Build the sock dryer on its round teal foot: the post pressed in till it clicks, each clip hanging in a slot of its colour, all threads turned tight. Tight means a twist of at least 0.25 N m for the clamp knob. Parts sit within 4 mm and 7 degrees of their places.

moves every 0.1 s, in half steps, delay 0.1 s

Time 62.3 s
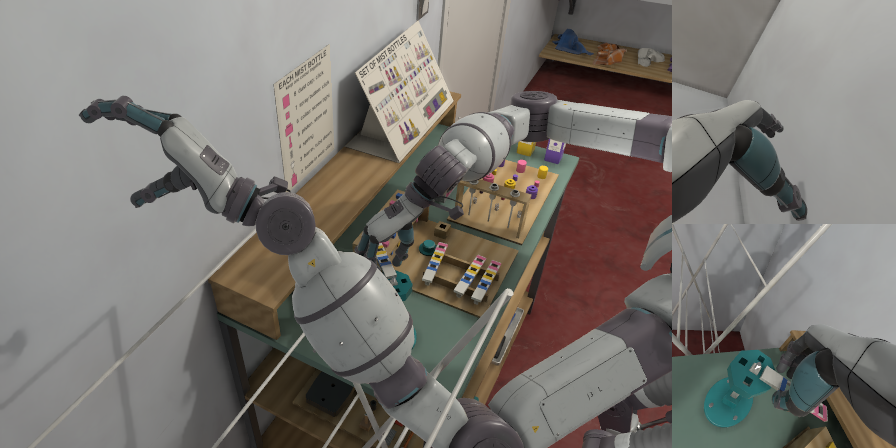C541 R519743485495600499404495474032t522531653i534583655m509585655e621707580 L421619416403518517516598490119t521514652i530370654m506370654e545715357

R508458502502482500500i500501500
R520462505502448500500
R535476512500430500500t499500500e532488534
R549492519498428500500
R563506521500430500500
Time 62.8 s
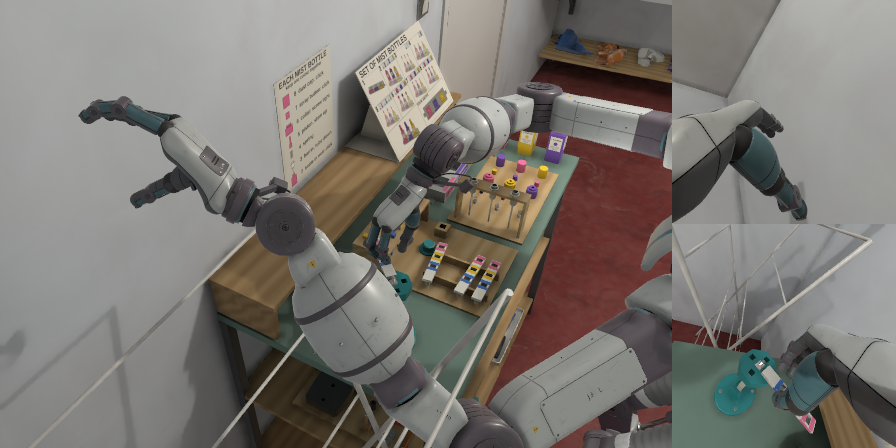C541 R523735485495600499416495446032t522532653i534584655m509585655e624703584 L421619416403518517516598490119t521514652i530370654m506370654e545715356

R573520522500432500500
R581530522500432498500
R589540527500432498500
R593548527500432498500e539534520
R597554529502432496500
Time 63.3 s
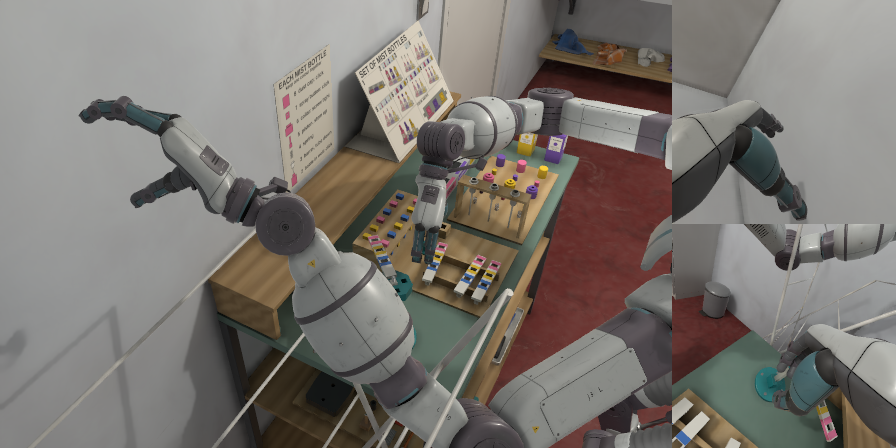C541 R546742492494600497471495405032t521532653i534584655m509585655e635711591 L421619416403518517516598490119t521514652i530370654m506370654e545715356

R597560529502432496500
R593564527502432496500
R589566525502432496500e520528503
R585566522504432496500e512520501
R575564522504434496500e502520494
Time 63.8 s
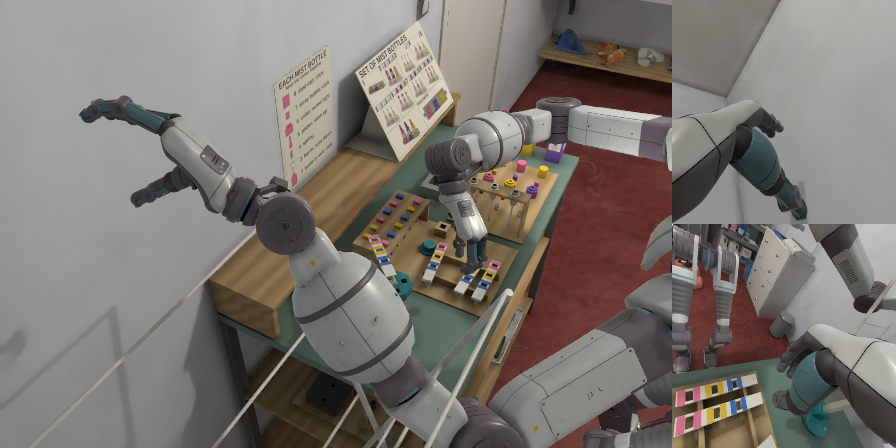C541 R571758500497600497532498405032t521532653i534584655m509585655e644720595 L421619416403518517516598490119t521514652i530370654m506370654e545715356

R565562519504434496500e495520490
R551556515504436496500e483514483
R536548508504442496500e475510481
R522534503504456496500
R512522503504470498500
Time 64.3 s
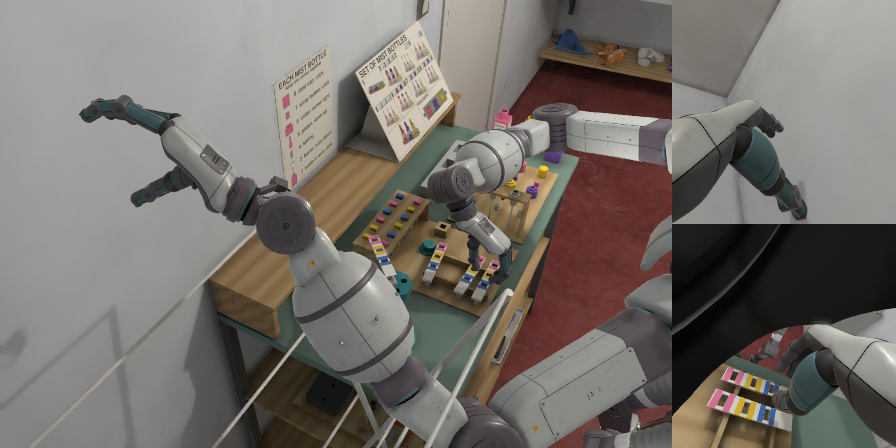C541 R585772504499600498578500437032t521532653i534584655m509585655e643724592 L421619416403518517516598490119t521514652i530370654m506370654e545715357

R504512502504480500500
R502508500502488498500
R502504500500494498500
hold
hold
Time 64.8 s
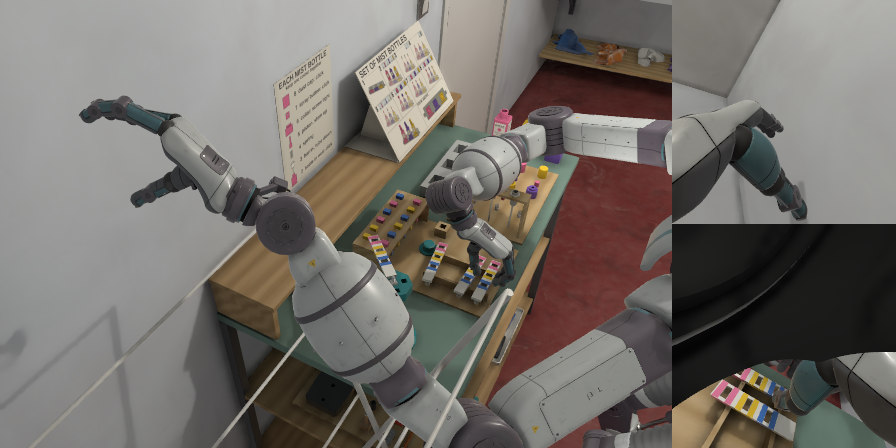C541 R586775504500600500586500448032t521532653i534584655m509585655e639725590 L421619416403518517516598490119t521514652i530370654m506370654e545715357

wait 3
R506518506
R511532513
R511534513
R508524506
R506518498
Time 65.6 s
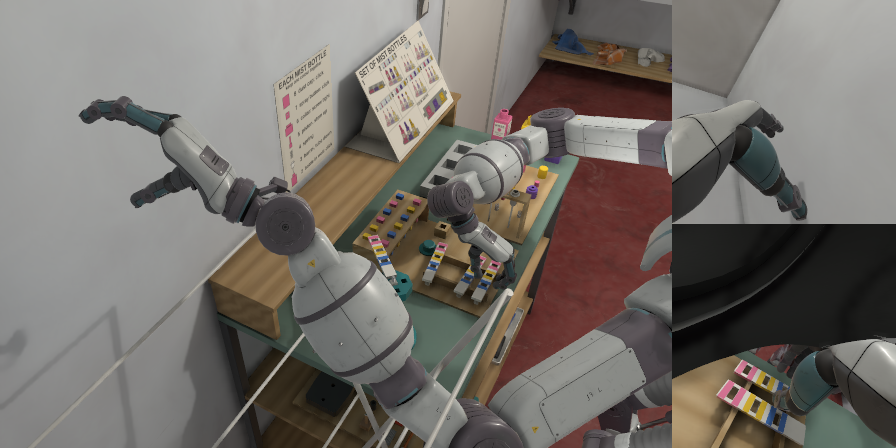C541 R587780506500600500586500448032t521532653i534584655m509585655e642727591 L421619416403518517516598490119t521514652i530370654m506370654e545715357

R504514496
R504512496
R504510498
hold
R500502500
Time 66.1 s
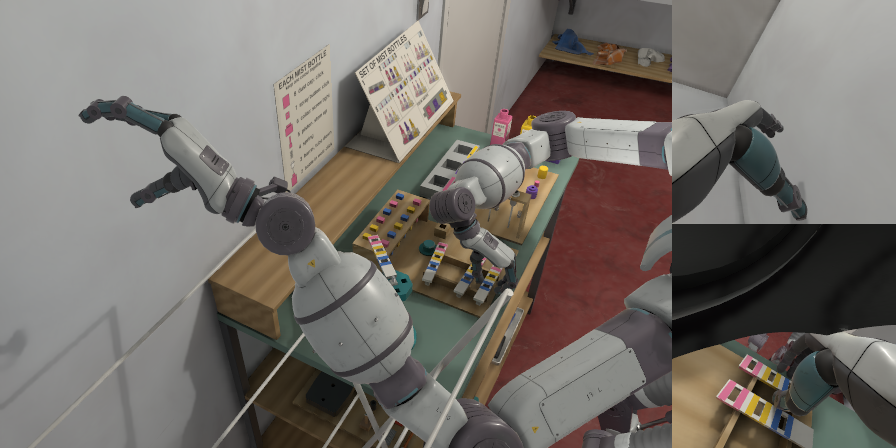C541 R589784505500600500586500448032t521532653i534584655m509585655e643730591 L421619416403518517516598490119t521514652i530370654m506370654e545715357

Rt500502500i500498500m500497500
Rt500505500i500495500m500494500
Rt500505500i500495500
Rt500505500i500495500m500494500
Rt500499500i500495500m500494500
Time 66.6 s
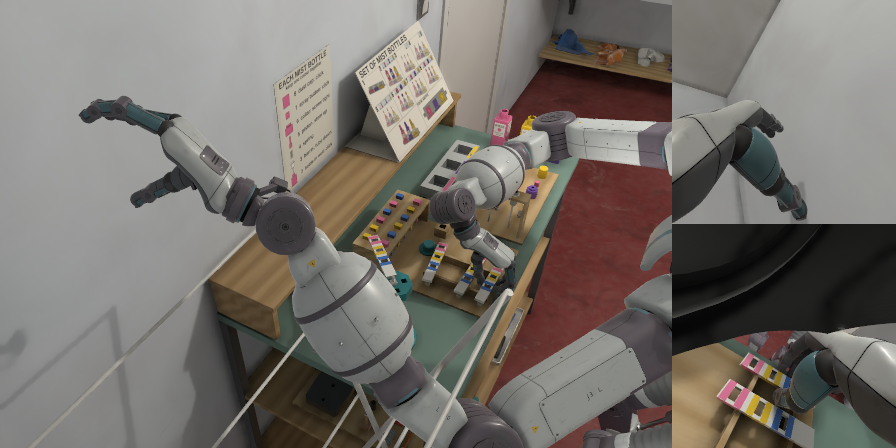C541 R589784506500600500586500448024t521536653i534580655m509580655e643730591 L421619416403518517516598490119t521514652i530370654m506370654e545715357

Rt500503499i500499500m500498499
Rt501510498i499498499m499497498
Rt502516496i499496498m499496497
Ri499494498m500494497
Rt501514496i499492498m500492497
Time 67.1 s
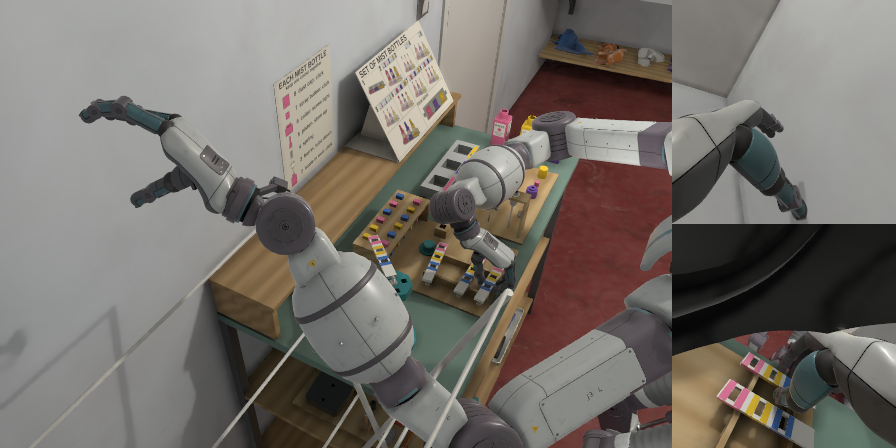C541 R589784506500600500586500448021t522537653i534579655m509578655e643730591 L421619416403518517516598490119t521514652i530370654m506370654e545715357

hold
hold
R500476500500502500500e498482506
R500454500
R500464500
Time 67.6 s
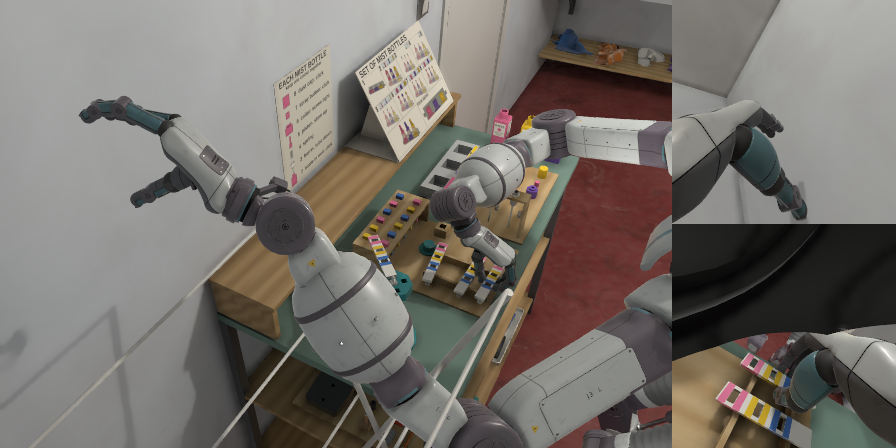C541 R589783505500600500585500448021t522537653i534578655m509578654e643728591 L421619416403518517516598490119t521514652i530370654m506370654e545715357

R500482498500502500500
R490458493500524500500
R479422485500550500500
R465404472500562500500e501464516
R452404461500564500500e490460507
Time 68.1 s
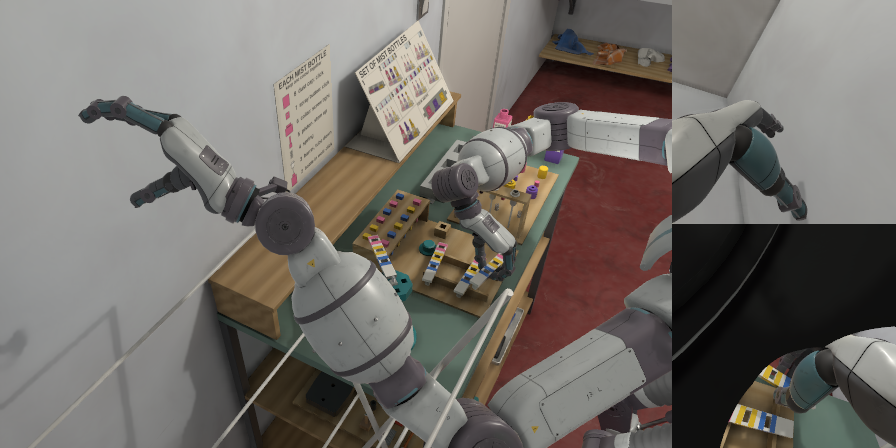C541 R586767503500600501570500429021t522537653i534578655m509578654e644724593 L421619416403518517516598490119t521514652i530370654m506370654e545715357

R439410449498564500500e476464497
R429418444498562502500e468466490
R423426440498558502500e461466484
R419430436498556502500e455464478
R417438434498556502500e451462471
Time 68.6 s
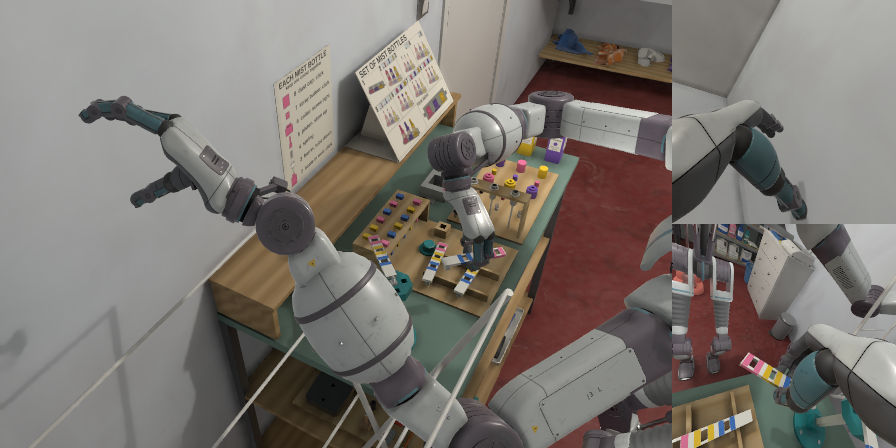C541 R568744489500600500521500402021t521537653i534578655m509578654e636713592 L421619416403518517516598490119t521514652i530370654m506370654e545715357

R415444432498556502500e450460469
R412448429498558502500
R412454429500558502500
R408458427500560504500
R408466425498562504500
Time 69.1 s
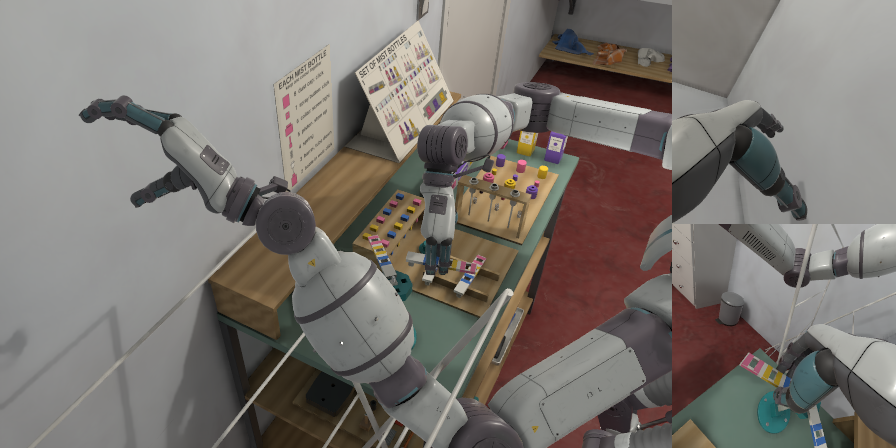C541 R547731472501600500474500403021t521537653i534578655m509578654e621702582 L421619416403518517516598490119t521514652i530370654m506370654e545715357

R410476427498564504500e447452445
R413486431500566504500
R423500440500568504500
R435514449500566504500
R452524463500560504500
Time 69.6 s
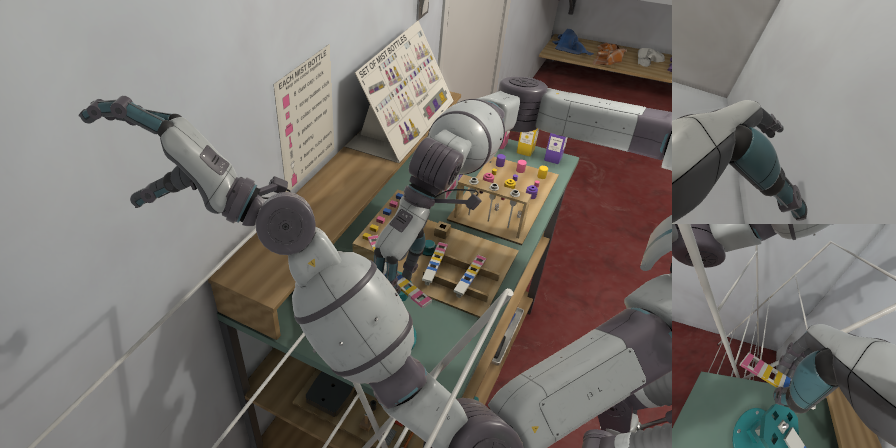C541 R522726452501600499420500440021t521537653i534578655m509578654e606690566 L421619416403518517516598490119t521514652i530370654m506370654e545715357

R469528476500552504500
R483528489500538504500
R492522494500526504500
R498514498502516502500
R500508498502508502500e496494494
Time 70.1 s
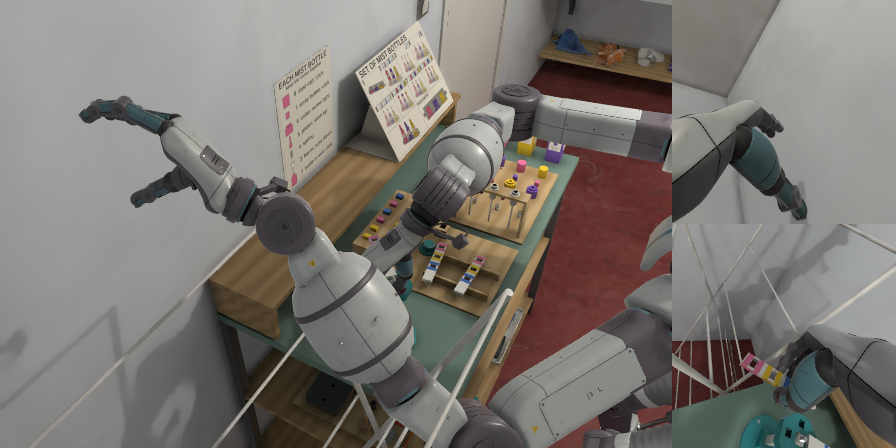C541 R516732448499600498404499473021t521537653i534578655m509578654e600690556 L421619416403518517516598490119t521514652i530370654m506370654e545715357

R498504498
hold
hold
Rt500514496m499493498
hold
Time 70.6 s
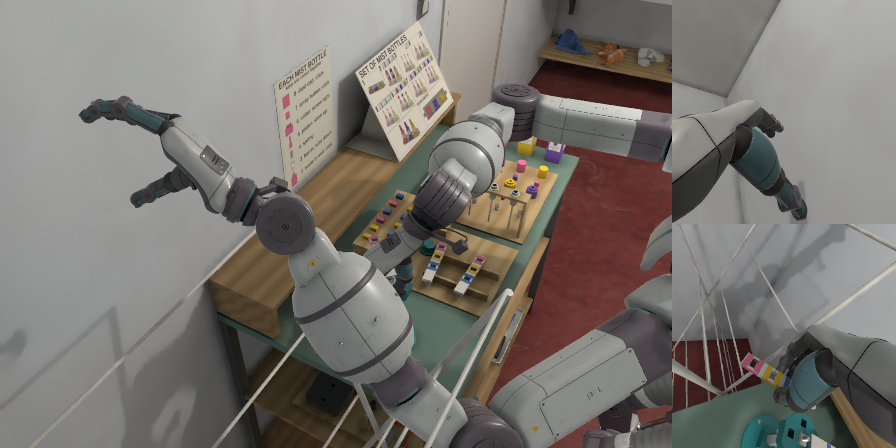C541 R516733447498600499403498475021t521537653i534578655m509578655e600689555 L421619416403518517516598490119t521514652i530370654m506370654e545715357

hold
R520504505
R540508510
R547508512
R548508510
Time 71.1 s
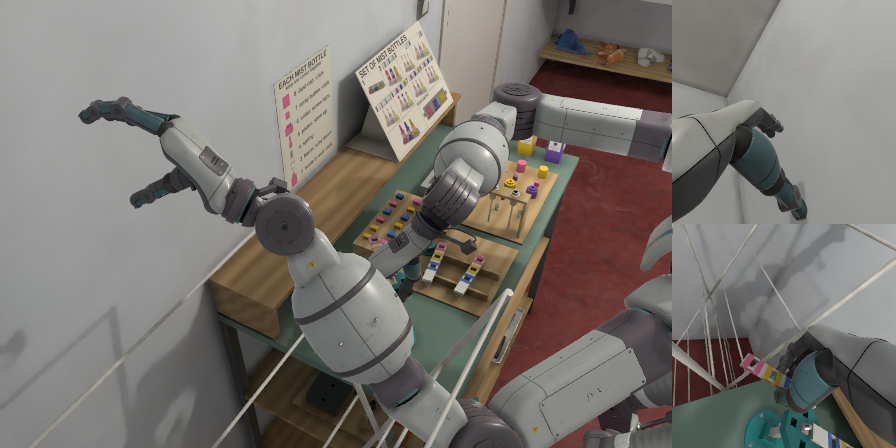C541 R520734448498600499403498475021t521537653i534578655m509578655e601690558 L421619416403518517516598490119t521514652i530370654m506370654e545715356

R536512508
R522514505500500498500
R510514503e504500506
R502510500
R500504500
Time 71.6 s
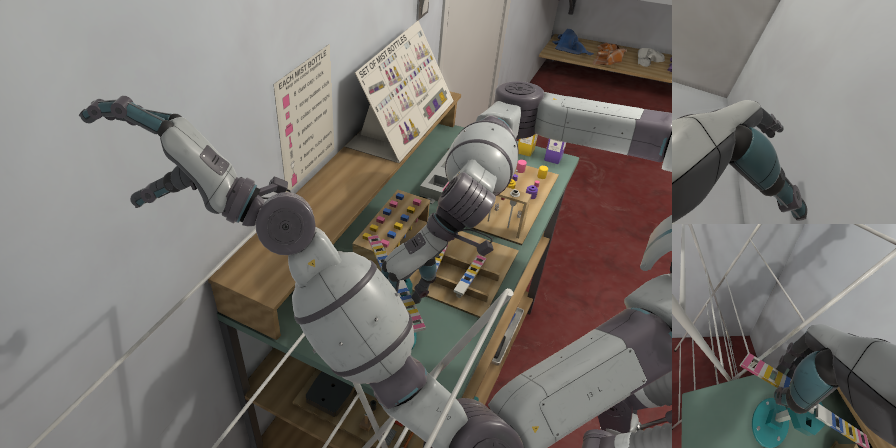C541 R528737450498600499403498475021t521537653i534578655m509578655e604692563 L421619416403518517516598490119t521514652i530370654m506370654e545715356

hold
hold
R500502500
R498506502
R496508504
R496510506
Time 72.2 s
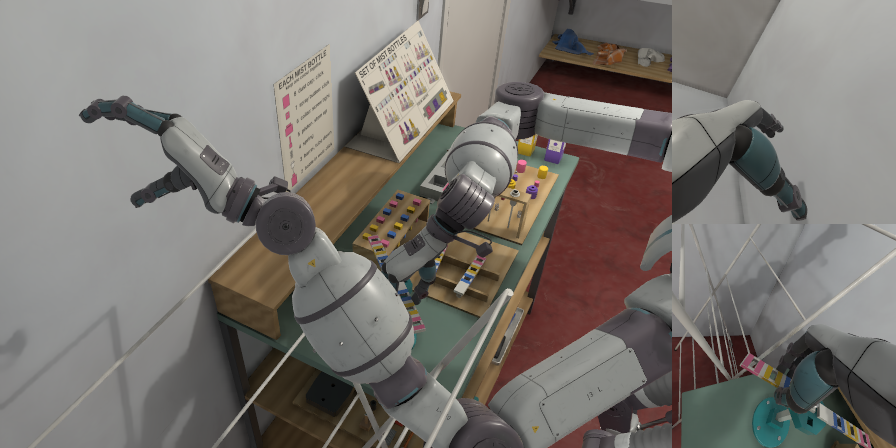C541 R528738451498600499403498475021t521537653i534578655m509578655e604692563 L421619416403518517516598490119t521514652i530370654m506370654e545715357

R498510504
R500498500
hold
hold
hold
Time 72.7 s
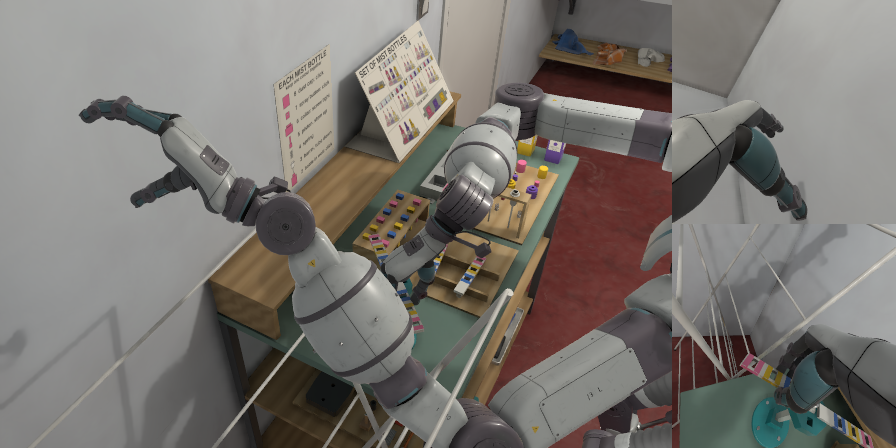C541 R528739451498600499403498475020t521537653i534578655m509578655e605693563 L421619416403518517516598490119t521514652i530370654m506370654e545715357

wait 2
R500500502
R500502502
R500506500
R500508500
R500510500
R500512502
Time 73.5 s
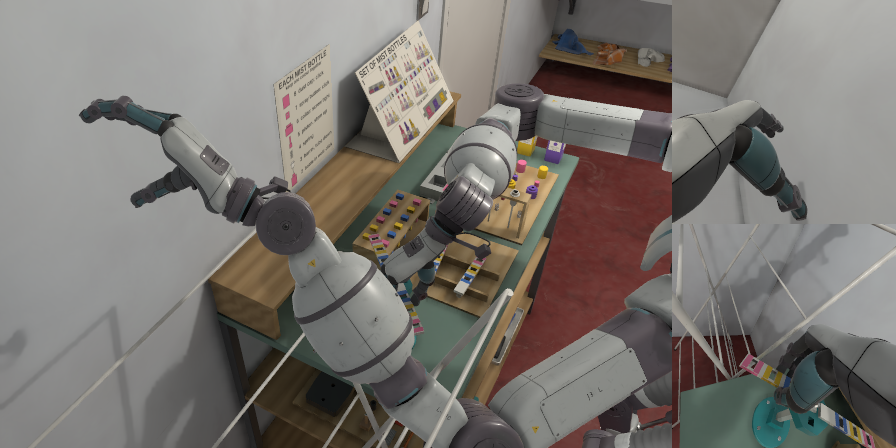C541 R528740451498600499403498475020t521537653i534578655m509578655e605694563 L421619416403518517516598490119t521514652i530370654m506370654e545715356

R500500500
R500494502
hold
R500502502
hold
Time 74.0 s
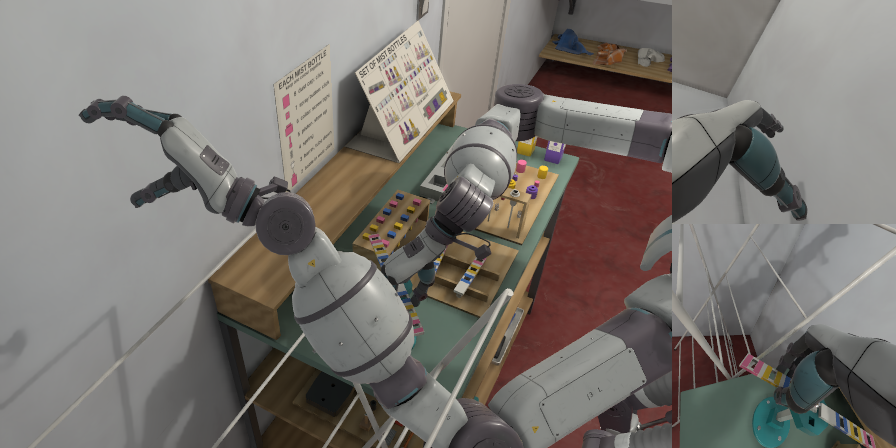C541 R528740451498600499403498475021t521537653i534578655m509578655e605694563 L421619416403518517516598490119t521514652i530370654m506370654e545715357

hold
hold
R498502502
R498504500
R500508500
R500512502
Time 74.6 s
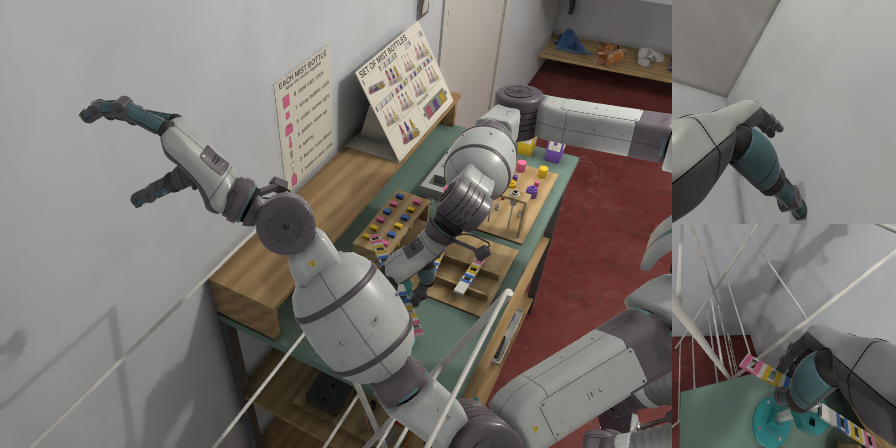C541 R528740451498600499403498475020t521537653i534578655m509578655e605694563 L421619416403518517516598490119t521514652i530370654m506370654e545715357

R500512502
R500512502
R498514502
R498514504
hold
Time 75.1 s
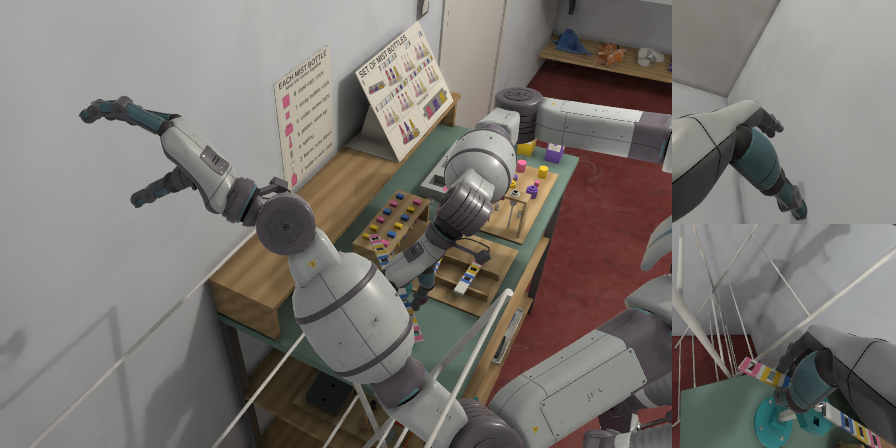C541 R528743450498600499403498475020t522537653i534579655m509578655e605696563 L421619416403518517516598490119t521514652i530370654m506370654e545715356

R500500500
R500498502
hold
hold
hold
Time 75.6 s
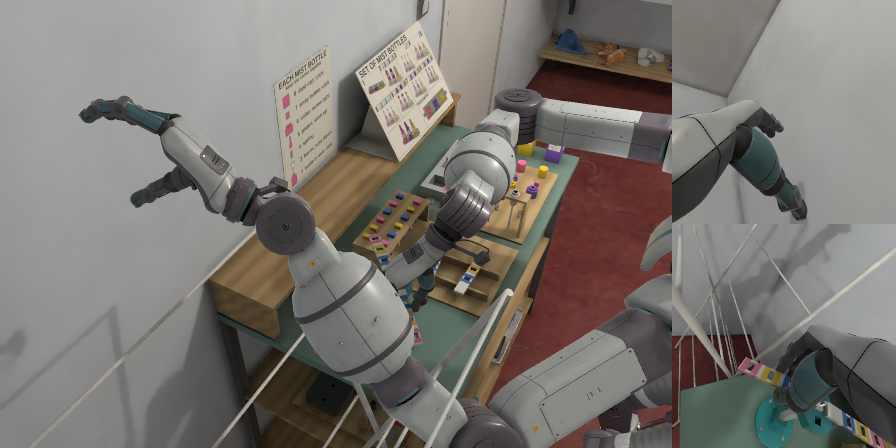C541 R528744450498600499403498475020t522537653i534579655m509577655e605697563 L421619416403518517516598490119t521514652i530370654m506370654e545715357

hold
R498496502
R500478502
R494460502498500500500t499513497m500493497
R464454500484500493500
R436460497471498486500
R438478497471498486500
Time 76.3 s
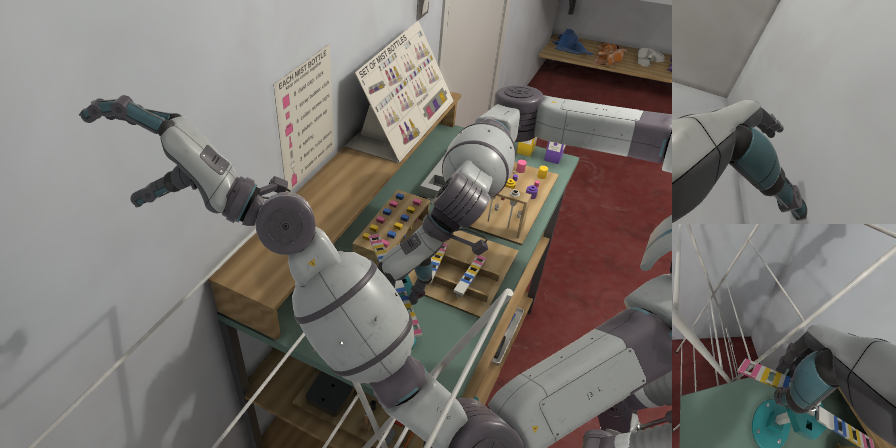C541 R525737451500600495403499475020t520537653i534578655m509577655e604695563 L421619416403518517516598490119t521514652i530370654m506370654e545715357

R456492500480500493500e498518494
R478502499488500497500e502512500
R492504500492500498500
hold
hold
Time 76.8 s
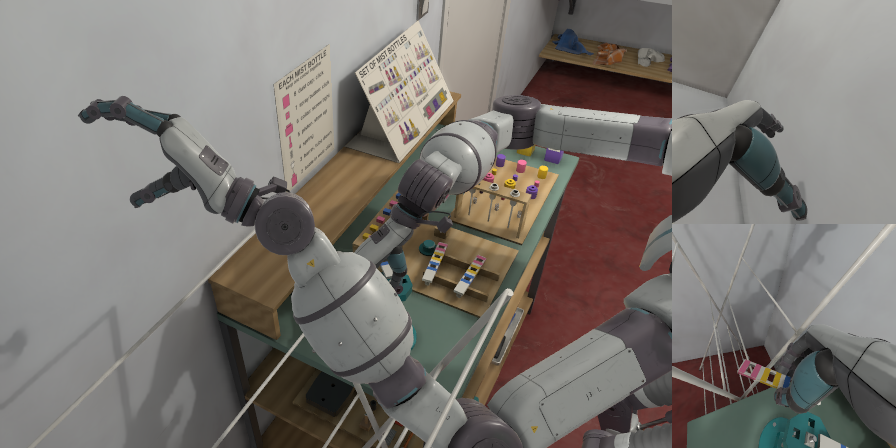C541 R515734449508597478404502474020t520537653i533577654m509577655e604700561 L421619416403518517516598490119t521514652i530370654m506370654e545715357

hold
hold
hold
hold
R520502503500502500500t502514496
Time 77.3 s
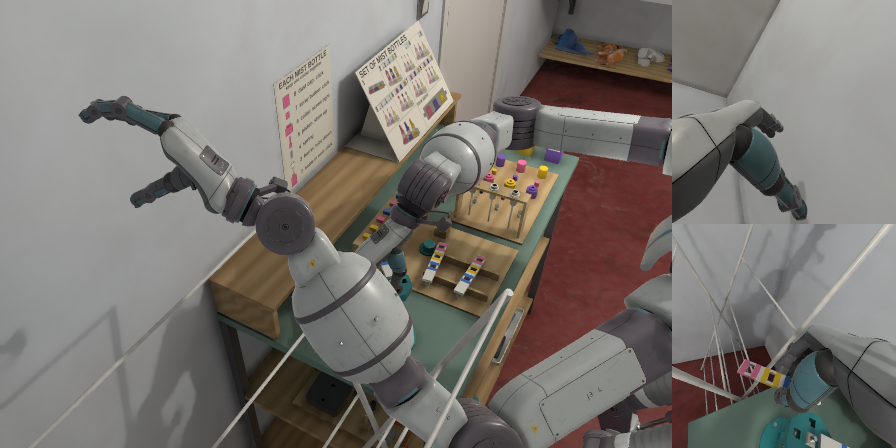C541 R515735449508597477404502474020t520537653i533577654m509577655e604700561 L421619416403518517516598490119t521514652i530370654m506370654e545715357

R538504504500504498500
R548506504500506498500
R548506502502506498500
R538506504502504498500
R526506501500502498500
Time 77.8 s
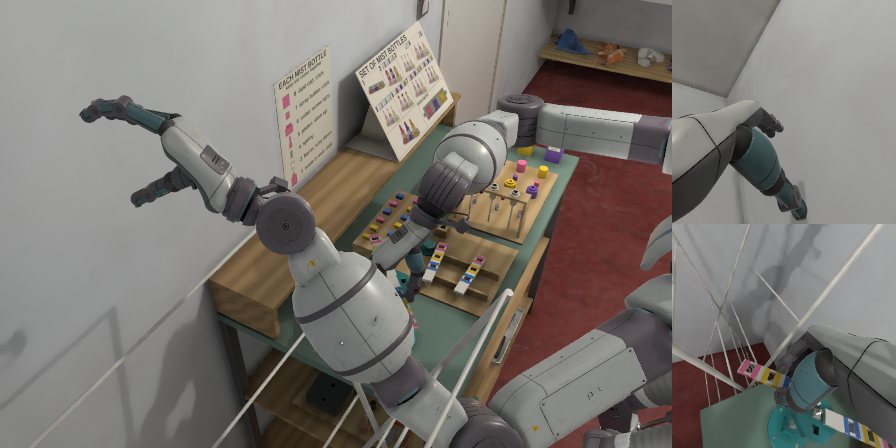C541 R524736450508597478403503478020t520537653i533577654m509577655e607701565 L421619416403518517516598490119t521514652i530370654m506370654e545715357

R514508501500502498500
R504508500
R500504500
hold
hold
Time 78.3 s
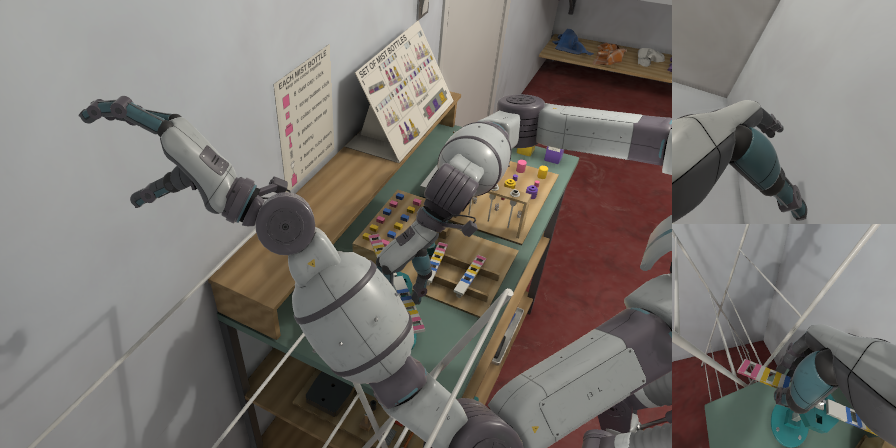C541 R528737450509597478402504479020t520537653i533577654m509577655e608702567 L421619416403518517516598490119t521514652i530370654m506370654e545715357

R500500500
hold
R498504502
R498508502
R498510502
R498510502
R498510502e500498502
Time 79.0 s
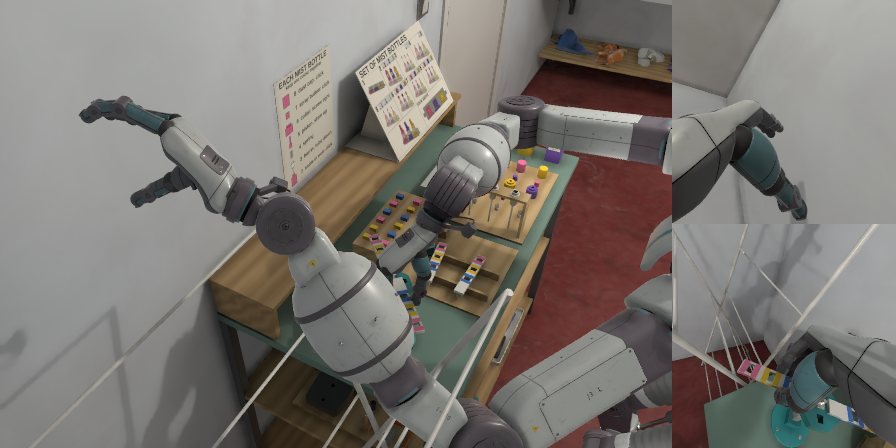C541 R528739451509597478402504479020t520537653i533577654m509577655e608703567 L421619416403518517516598490119t521514652i530370654m506370654e545715357

R500510500
R500510500
R500512500
R500512500
R500510500
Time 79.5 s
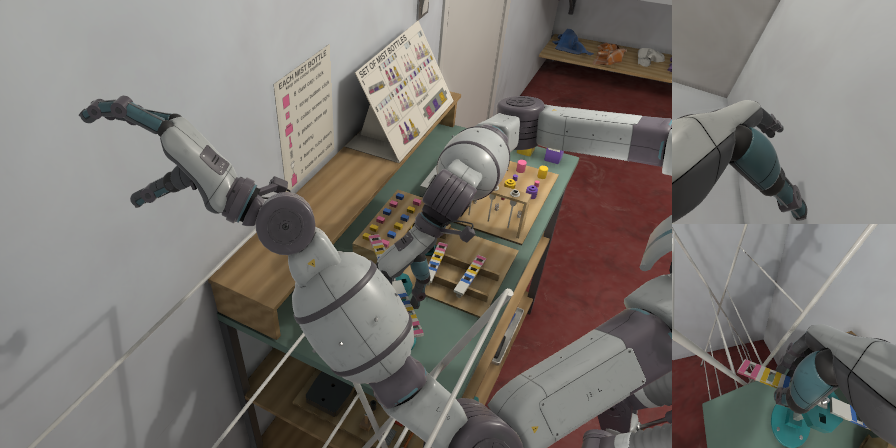C541 R527741451509597478402504479020t520537653i533577654m509577655e609704567 L421619416403518517516598490119t521514652i530370654m506370654e545715357

R500510500
R500508500t503514497
R502506500
hold
R500500500
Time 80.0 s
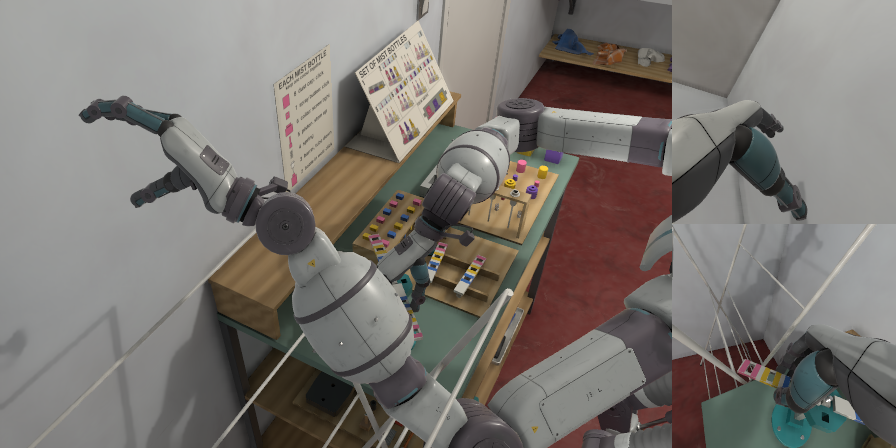C541 R527744451509597478402504479020t521537653i534578654m509577655e609706567 L421619416403518517516598490119t521514652i530370654m506370654e545715357

hold
Rt502511498i499495499m500495498
Rt500504499i500498499m500498499
Rt500499500i500501500m500501500
hold
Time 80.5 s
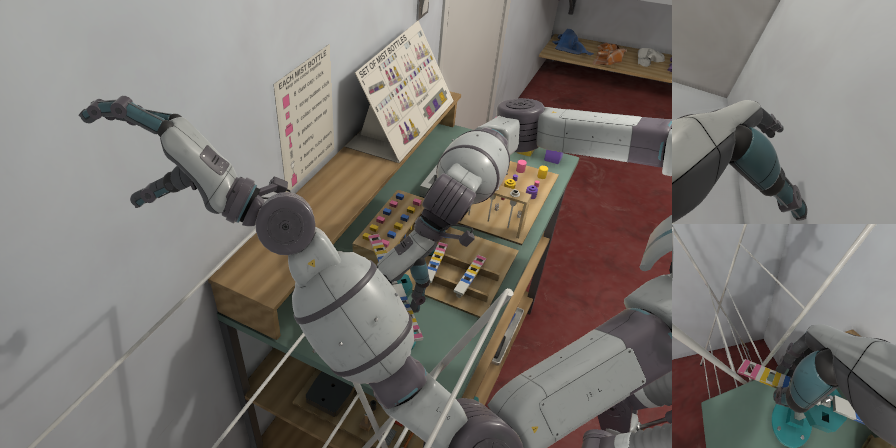C541 R527744451509597478402504479021t521536654i534578655m509578655e609706567 L421619416403518517516598490119t521514652i530370654m506370654e545715357

Ri500501500m500501500
Rt500499500i500501500m500501500
Rt500497500i500503500m500503500
Rt501495500i500505500m500506500
Rt501497500i500504500m500504500
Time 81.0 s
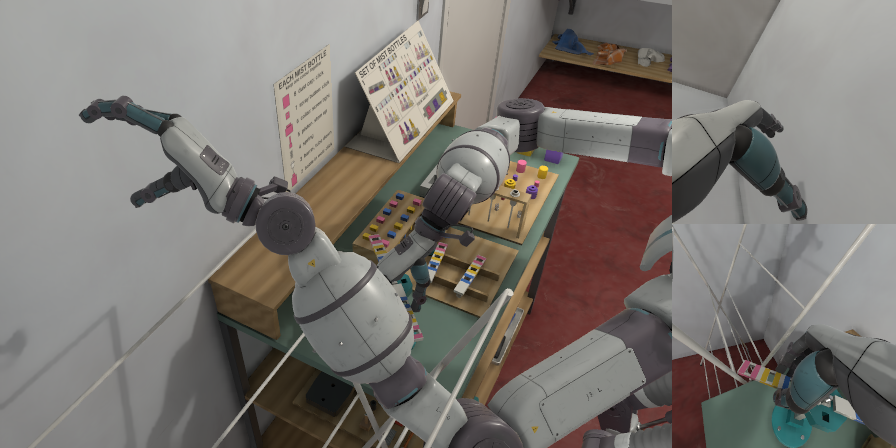C541 R527744451509597478402504479026t520534654i534580655m509580655e609706567 L421619416403518517516598490119t521514652i530370654m506370654e545715357

Rt501499500
R500496500t500501500
R500476500
R502454504502502500500
R511436527506512498500e501452512
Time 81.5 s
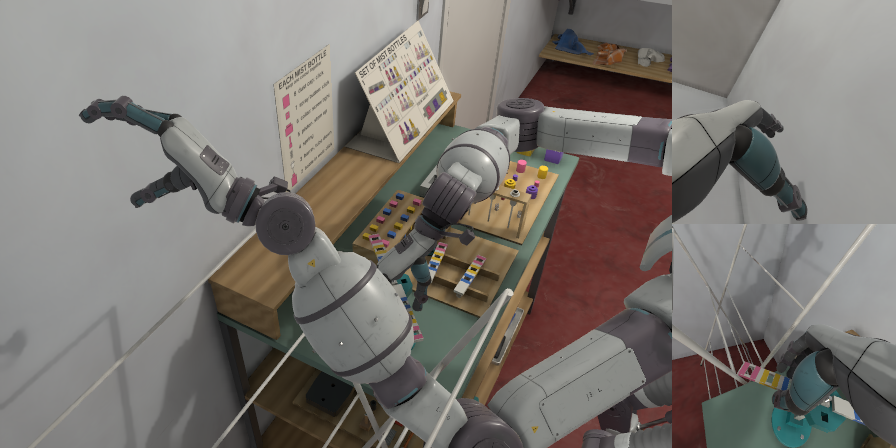C541 R527742451509597478402504479032t521531654i534584655m509584655e609705567 L421619416403518517516598490119t521514652i530370654m506370654e545715357

R521432553508522498500e513438529
R532458582510526499500
R539496602510524499500
R541526608508522498500e561502567
R539542606508518498500e567508568
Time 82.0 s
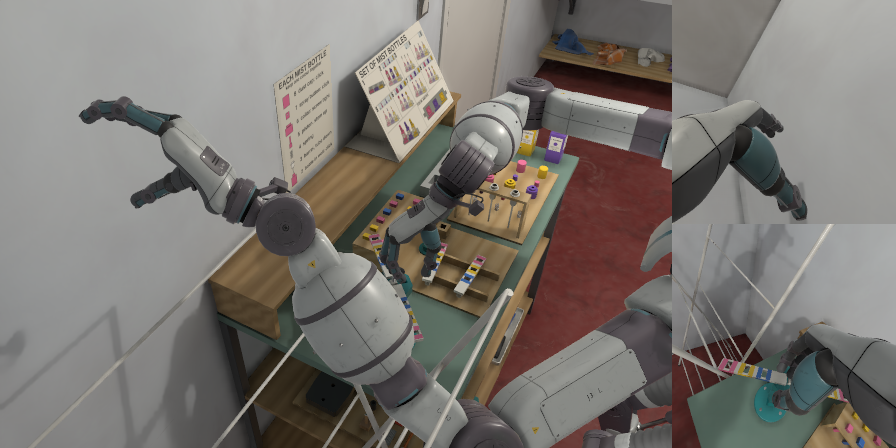C541 R534731467506598483400505497032t521532654i534584655m509584655e615695577 L421619416403518517516598490119t521514652i530370654m506370654e545715356

R539552602508516498500e569516562
R537556598508516498500e571520560
R537562596508516498500e571526554
R535566594508516500500e572526550
R533568592506514500500
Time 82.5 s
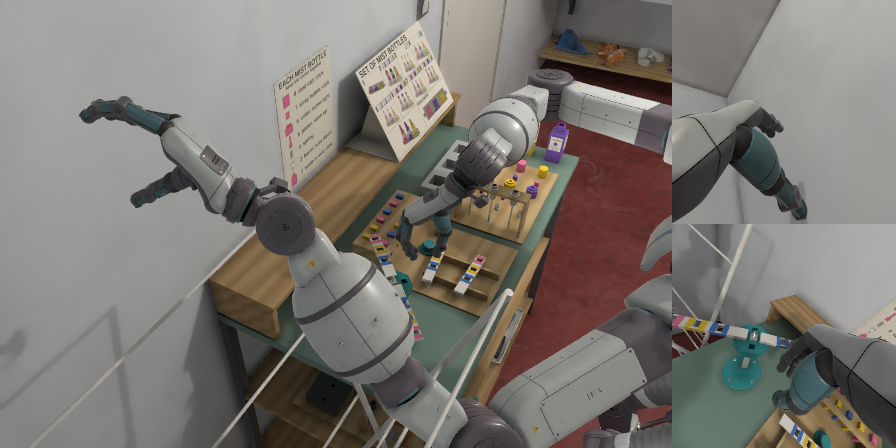C541 R544744495504599489401505514032t521532654i534584655m509584655e634700594 L421619416403518517516598490119t521514652i530370654m506370654e545715356

R533572590506514500500
R534574586508516500500
R532576578508518500500e559526525
R525570565508518500500
R517560551508516500500
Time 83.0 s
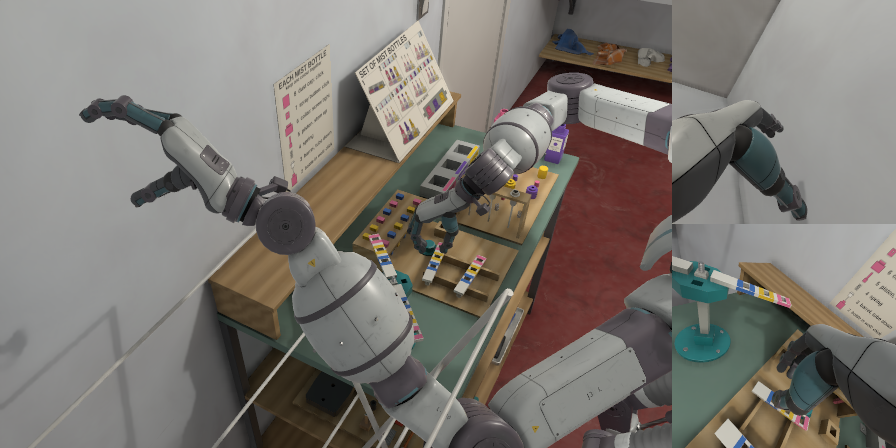C541 R553764519501600494404503529032t521532654i534584655m509584655e653708604 L421619416403518517516598490119t521514652i530370654m506370654e545715356

R512546531508512500500
R505532516506510502500
R502520506504508502500
R502512504
R502504502502502500500
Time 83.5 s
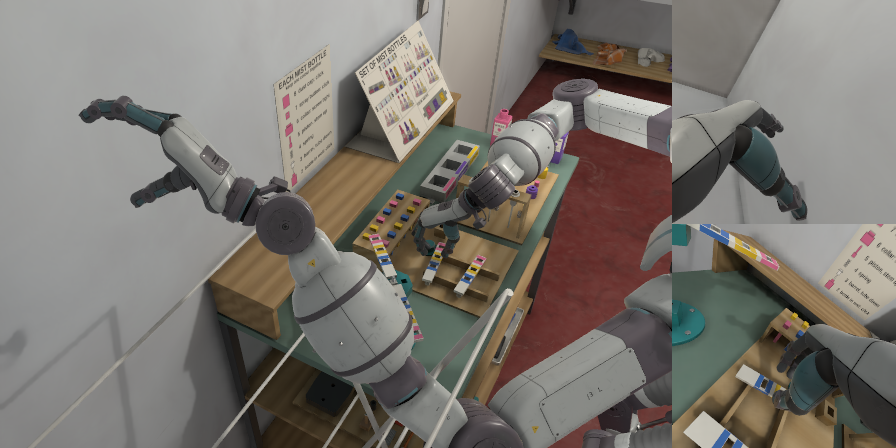C541 R555775528500600499408500540032t521532654i534584655m509584655e658714604 L421619416403518517516598490119t521514652i530370654m506370654e545715357

hold
hold
hold
hold
R499514488
R499528476e483512489
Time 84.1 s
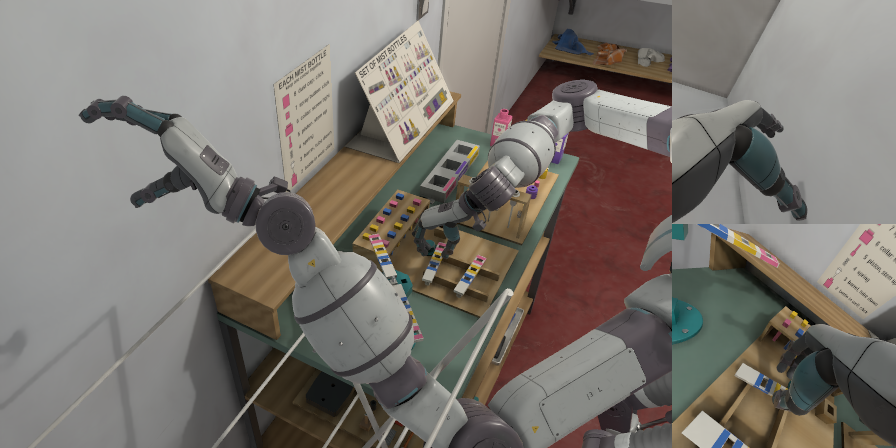C541 R556776528500600500409500540032t521532654i534584655m509584655e658714604 L421619416403518517516598490119t521514652i530370654m506370654e545715357

R499534480
R498528492
R502522498
R502512500
hold
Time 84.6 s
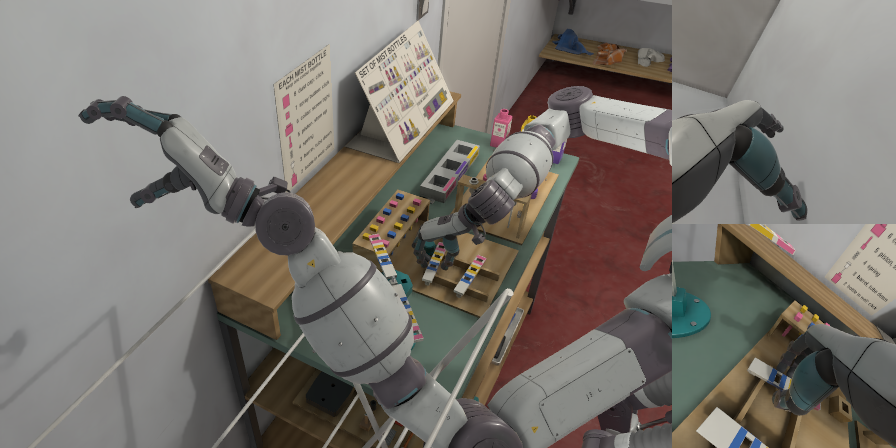C541 R556783524500600500409500540032t521532654i534584655m509584655e656718602 L421619416403518517516598490119t521514652i530370654m506370654e545715357

hold
Rt500503500i500498500m500497500
Rt500506500i500495500m500494500
Rt500506500i500495500m500494500
Rt500506500i500495500m500494500
